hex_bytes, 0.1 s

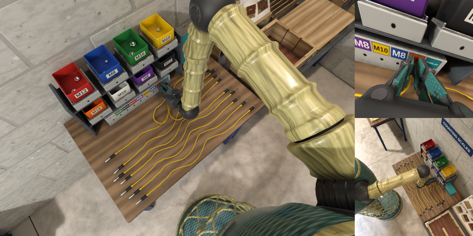R -94 926 577, -59 36 73, 78 0 63, 13. Camera 984, -2 92 40, 100 2 0

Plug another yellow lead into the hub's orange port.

800800800800800800C78
